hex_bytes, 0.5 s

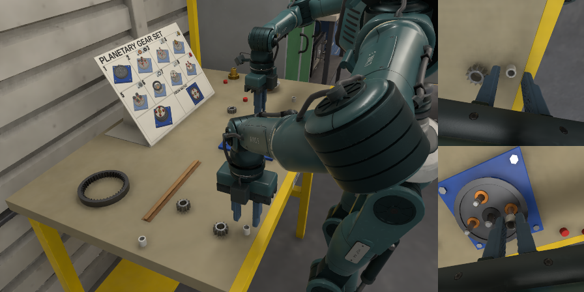R 103 471 907, -1 100 1, 56 0 83, 15. L 36 520 508, 0 100 0, 90 0 -43, 32. Base. Camera 563, -2 55 83, 100 4 0

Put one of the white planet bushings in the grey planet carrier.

80280389B800800800EE0800800800800800800B58800800800
